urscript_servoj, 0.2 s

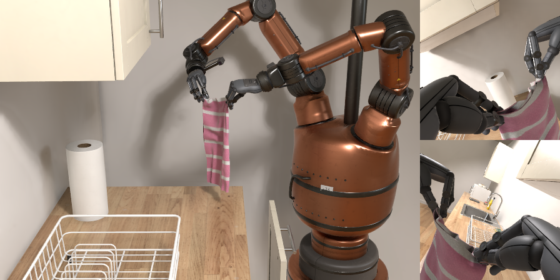R joints 8 17 -18 104 -110 -56 90, 506 -220 1249, 13 61 -78, 84 35 41, 0, tips 12 39 105, 20 40 105, 3 42 106, -11 38 102. L joints 7 32 38 108 56 -3 -66, 508 -104 1253, 7 -57 -82, -85 39 -35, 0, tips 12 -37 105, 18 -45 106, 3 -35 103, -11 -39 102. Torso joints 239. Camera 1668 1024 1694, -65 -68 -33, -72 69 -1
servoj([0.1325, 0.2893, -0.3125, 1.8118, -1.9284, -0.9832, 1.5659]) # right
rq_move(255) # right
set_thumb([0.012, 0.039, 0.105]) # right
set_index([0.020, 0.040, 0.105]) # right
set_middle([0.003, 0.042, 0.106]) # right
set_ring([-0.011, 0.038, 0.102]) # right
servoj([0.1227, 0.5559, 0.6719, 1.8895, 0.9828, -0.0473, -1.1519]) # left
rq_move(255) # left
set_thumb([0.012, -0.037, 0.105]) # left
set_index([0.018, -0.045, 0.106]) # left
set_middle([0.003, -0.035, 0.103]) # left
set_ring([-0.011, -0.039, 0.102]) # left
set_torso([0.239])

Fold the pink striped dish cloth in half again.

servoj([0.1054, 0.2493, -0.3310, 1.8522, -1.9683, -0.9240, 1.6719]) # right
set_thumb([0.015, 0.061, 0.095]) # right
set_index([0.016, 0.029, 0.100]) # right
set_middle([0.004, 0.034, 0.102]) # right
servoj([0.0904, 0.5199, 0.6544, 1.9342, 1.0464, -0.1079, -1.0926]) # left
set_thumb([0.015, -0.058, 0.095]) # left
set_index([0.016, -0.028, 0.099]) # left
set_middle([0.004, -0.032, 0.102]) # left
